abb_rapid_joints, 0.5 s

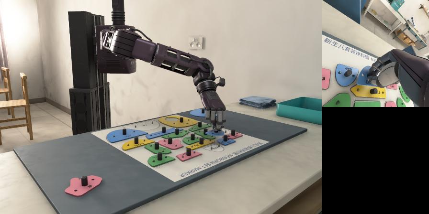R joints 87 66 -106 88 51 -73 98, 514 -453 74, 0 0 -100, 44 -90 0, 8, tips 13 28 104, 20 49 105, 5 48 106, -8 34 52, -18 33 46. Torso joints 639. Base. Camera 474 -1296 333, -16 96 -23, 99 17 0
MoveAbsJ [87.4,66.5,-105.9,87.7,50.8,-72.6,97.7], vmax, fine, tool0;
g_MoveTo 7.8;
Set_thumb [13.0,28.0,104.5];
Set_index [19.8,48.6,105.3];
Set_middle [5.5,48.2,105.5];
Set_ring [-8.2,34.0,51.7];
Set_little [-18.2,33.3,46.4];
Set_torso [638.7];
Set_base [0.0,0.0,0.0];

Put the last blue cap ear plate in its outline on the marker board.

MoveAbsJ [93.2,64.4,-119.6,81.8,54.1,-65.6,101.8], vmax, fine, tool0;
g_MoveTo 0.0;
Set_thumb [13.6,34.0,102.9];
Set_index [19.3,45.6,104.4];
Set_middle [5.3,45.4,103.8];
Set_ring [-8.3,34.1,51.7];
Set_little [-18.0,33.2,46.2];
Set_torso [633.9];
Set_base [0.2,0.2,0.0];
